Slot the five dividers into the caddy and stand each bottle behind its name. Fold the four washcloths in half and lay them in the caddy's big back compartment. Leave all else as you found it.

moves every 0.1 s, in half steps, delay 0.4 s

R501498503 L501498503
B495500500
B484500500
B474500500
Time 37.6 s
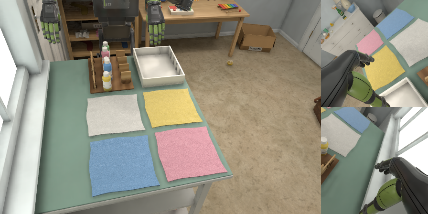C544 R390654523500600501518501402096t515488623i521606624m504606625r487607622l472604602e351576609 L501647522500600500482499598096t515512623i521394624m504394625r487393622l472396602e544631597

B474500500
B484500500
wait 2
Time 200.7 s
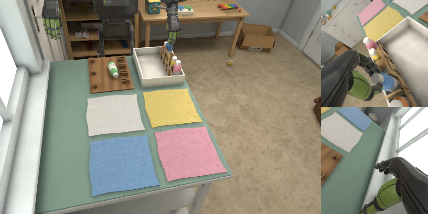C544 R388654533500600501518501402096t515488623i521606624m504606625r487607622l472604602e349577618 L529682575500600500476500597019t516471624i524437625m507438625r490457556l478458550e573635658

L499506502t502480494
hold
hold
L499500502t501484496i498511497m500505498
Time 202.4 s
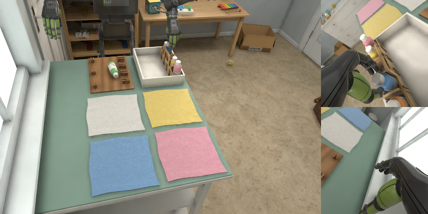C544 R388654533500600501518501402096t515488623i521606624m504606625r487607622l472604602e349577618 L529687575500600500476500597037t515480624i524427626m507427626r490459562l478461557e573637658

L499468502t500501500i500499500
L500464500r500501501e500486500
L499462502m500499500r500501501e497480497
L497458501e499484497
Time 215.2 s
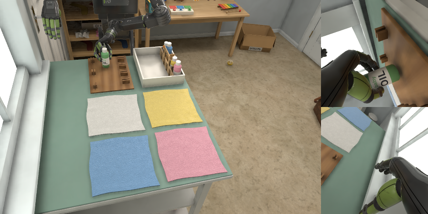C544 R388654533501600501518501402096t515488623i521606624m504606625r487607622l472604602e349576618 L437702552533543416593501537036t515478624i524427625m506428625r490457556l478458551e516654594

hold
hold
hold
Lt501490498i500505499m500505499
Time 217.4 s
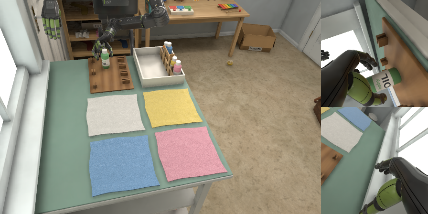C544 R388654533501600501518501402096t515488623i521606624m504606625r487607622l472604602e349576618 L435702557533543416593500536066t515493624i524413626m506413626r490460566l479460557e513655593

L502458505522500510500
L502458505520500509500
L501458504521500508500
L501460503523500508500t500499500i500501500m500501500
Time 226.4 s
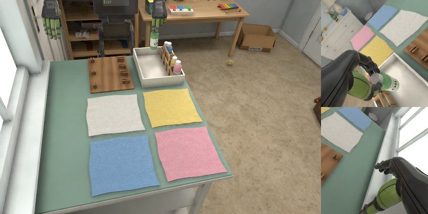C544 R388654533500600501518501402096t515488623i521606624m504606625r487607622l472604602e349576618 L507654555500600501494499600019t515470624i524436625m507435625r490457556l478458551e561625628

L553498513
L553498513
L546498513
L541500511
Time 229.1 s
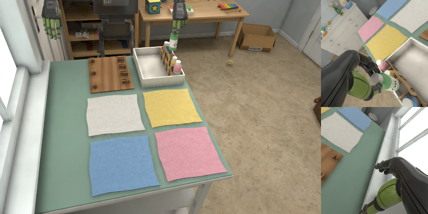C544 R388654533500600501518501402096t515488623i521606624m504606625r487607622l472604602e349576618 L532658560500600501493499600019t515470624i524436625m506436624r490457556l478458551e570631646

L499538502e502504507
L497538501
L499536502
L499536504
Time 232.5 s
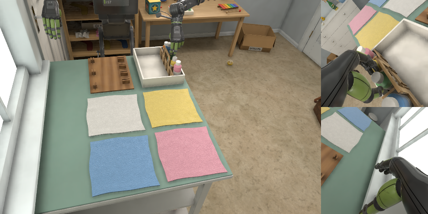C544 R388654533500600501518501402096t515488623i521606624m504606625r487607622l472604602e349577618 L532689560499600501493499600034t515478624i524429625m506428625r490459560l478460554e572640650

L499464502r500501502l500500501
L499462502t500503500i500497500m500497500
L497458501
L497456501t500503500i500497500m500496500l501501501
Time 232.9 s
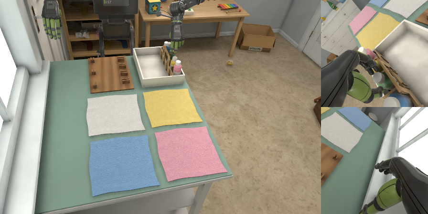C544 R388654533500600501518501402096t515488623i521606624m504606625r487607622l472604602e349577618 L532686561499600501493499600035t515478624i524429625m506428625r490459564l478460558e572639650

L497456503500498500500
L494456504500496500500t501504500i500496500m500497500e498480495
L492456505500494500500
L489458507500492500500t500504500i500496500m500497500
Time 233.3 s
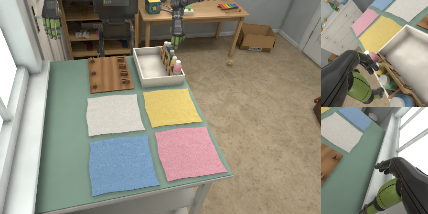C544 R388654533500600501518501402096t515488623i521606624m504606625r487607622l472604602e349577618 L532677561499600500493499600040t514481624i524426625m506425625r490460566l478460559e571637649

L489460507500492500500
L491462507500492500500
L491468507500492500500
L493476506500494500500
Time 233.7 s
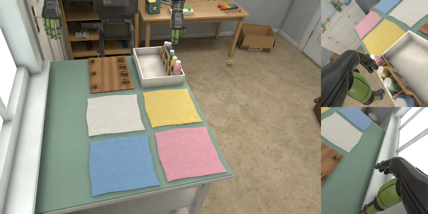C544 R388654533500600501518501402096t515488623i521606624m504606625r487607622l472604602e349577618 L531669561499600501490499599047t515484624i524422625m506422625r490460566l479461560e571634648

L496486505
hold
hold
hold
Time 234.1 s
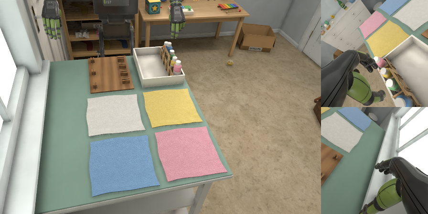C544 R388654533500600501518501402096t515488623i521606624m504606625r487607622l472604602e349577618 L530662562499600500484500599052t515487624i524420625m506420625r490460566l479461560e570631646

B500502500
B500509500
B500518500
B500528500
B500537500
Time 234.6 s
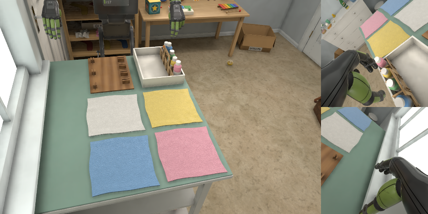C544 R388654533500600501518501402096t515488623i521606624m504606625r487607622l472604602e349577618 L529660562499600500483499598052t515487624i524420625m506420625r490460566l479461560e570631646

B500545500
B500552500
B500557500
B500560500
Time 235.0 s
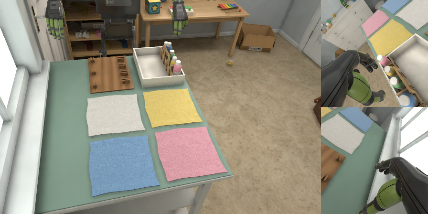C544 R397654534501600501518501402096t515488623i521606624m504606625r487607622l472604602e360576620 L537660564500600501483499598052t515487624i524420625m506420625r490460566l479461560e581631648

B500561500
B500562500
B500561500
B500559500
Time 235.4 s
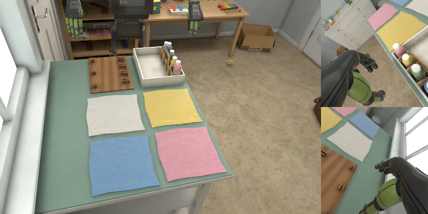C544 R417654538501600501518501402096t515488623i521606624m504606625r487607622l472604602e377577624 L557660568499600501483499598052t515487624i524420625m506420625r490460566l479461560e598631651

B500554500
B500548500
B500542500
B500534500
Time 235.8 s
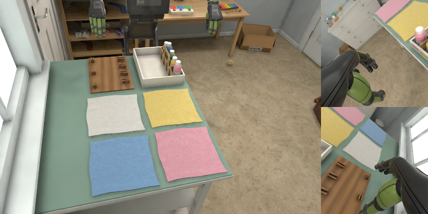C544 R443654543500600501518501402096t515488623i521606624m504606625r487607622l472604602e403577628 L584660573499600500483499598052t515487624i524420625m506420625r490460566l479461560e625631656

B500524500
B500515500
hold
B500503496
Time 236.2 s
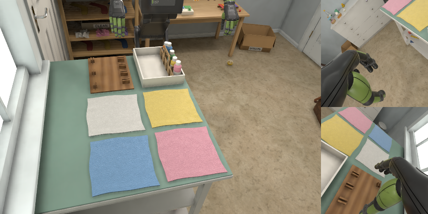C544 R466654547500600501518501402096t515488623i521606624m504606625r487607622l472604602e428577633 L607661577499600500483499598052t515487624i524420625m506420625r490460566l479461560e649631660

B500505490
B500510482
B500514476
L508500503 B500518469
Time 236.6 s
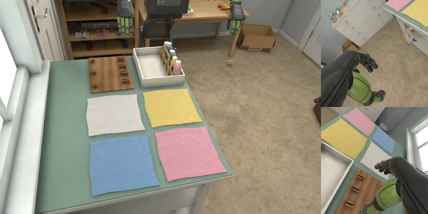C544 R472654548500600501518501402096t515488623i521606624m504606625r487607622l472604602e431577634 L613661578499600500483499598052t515487624i524420625m506420625r490460566l479461560e653631661

B501522462
B501526455
B501529450
B502531444
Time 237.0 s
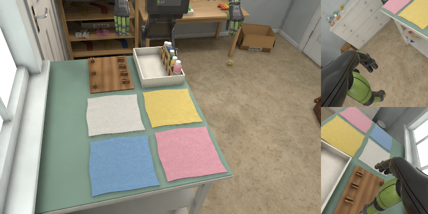C544 R468654552501600501512501401096t515488623i521606624m504606625r487607622l472604602e434577641 L610660573500600501489499599052t515487624i524420625m506420625r490460566l479461560e657631653

B502534439
B502537434
B502540430
B503542426
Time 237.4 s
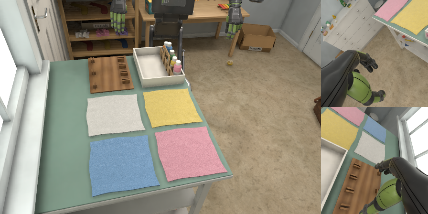C544 R461654562501600501498501400096t515488623i521606624m504606625r487607622l472604602e441577656 L605660563500600501503499600052t515487624i524420625m506420625r490460566l479461560e663631634

B503544423
B504545421
B504546419
B504547417
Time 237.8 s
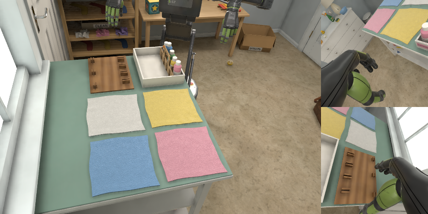C544 R455654576501600501480501402096t515488623i521606624m504606625r487607622l472604602e450577670 L597660552500600501520499598052t515487624i524420625m506420625r490460566l479461560e666631615

B503548415
B503548415
B504548416
B504547417
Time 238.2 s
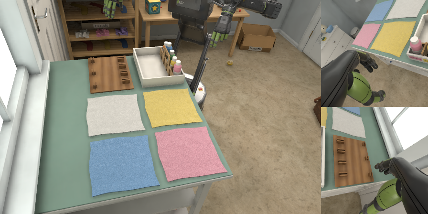C544 R451654596501600500458501409096t515488623i521606624m504606625r487607622l472604602e468577689 L583660539500600501543499590052t515487624i524420625m506420625r490460566l479461560e664631584

B504546418
B503545420
B503544423
B503542427
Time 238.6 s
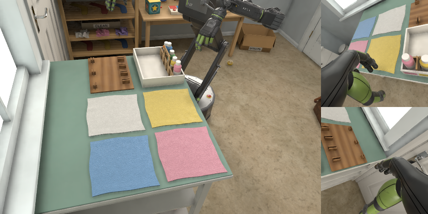C544 R453654621501600500434501425096t515488623i521606624m504606625r487607622l472604602e498577706 L563660529500600501567499575052t515487624i524420625m506420625r490460566l479461560e651631544

B503540430
B502537434
B502534439
B502531444
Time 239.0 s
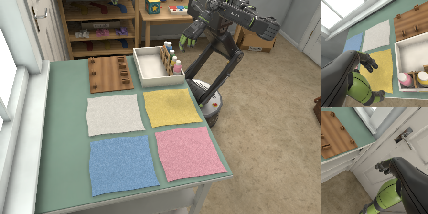C544 R459654640501600500418501443096t515488623i521606624m504606625r487607622l472604602e523577712 L544660524500600501582499557052t515487624i524420625m506420625r490460566l479461560e634631519

B501529450
B501525456
B501522462
B501518468
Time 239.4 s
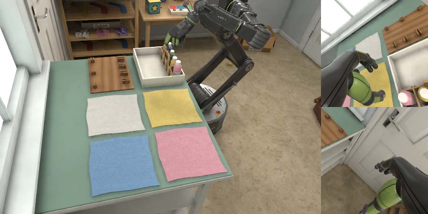C544 R467654654501600500408501460096t515488623i521606624m504606625r487607622l472604602e543577713 L528660524500600501592499540052t515487624i524420625m506420625r490460566l479461560e617631503

B500514475
B500510482
B500506490
hold
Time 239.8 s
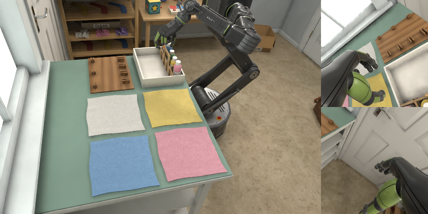C544 R473654662501600500404501471096t515488623i521606624m504606625r487607622l472604602e553577712 L519661526500600501596499529052t515487624i524420625m506420625r490460566l479461560e606631495

B500504500
B500511500
B499519500
B499526500
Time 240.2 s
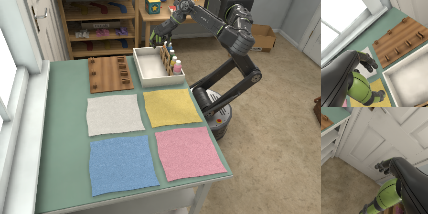C544 R477654666501600500403501476096t515488623i521606624m504606625r487607622l472604602e560577711 L514661527500600501597499523052t515487624i524420625m506420625r490460566l479461560e600631491

B499533500
B499540500
B499546500
B499551500
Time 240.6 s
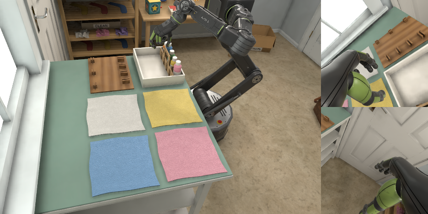C544 R477654663501600499403501477096t515488623i521606624m504606625r487607622l472604602e561577707 L515660524501600500597499523052t515487624i524420625m506420625r490460566l479461560e601631487

B499555500
B499558500
B499561501
B499564501
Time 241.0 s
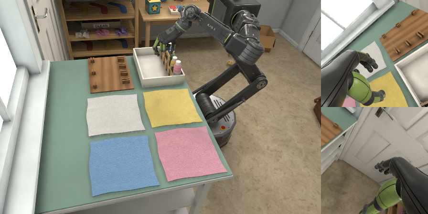C544 R482654646501600499403501476096t515488623i521606624m504606625r487607622l472604602e565577690 L520660507501600500597499523052t515487624i524420625m506420625r490460566l479461560e606631471

B499565500
B499566500
B498566500
B498564500
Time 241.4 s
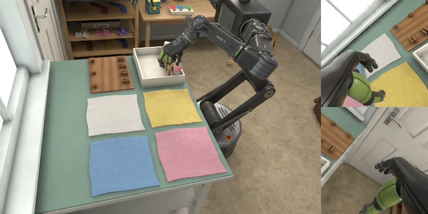C544 R489654622501600500403501476096t515488623i521606624m504606625r487607622l472604602e572577666 L526660483501600501597499523052t515487624i524420625m506420625r490460566l479461560e612631447

B499561500
B499558501
B499555501
B499550500
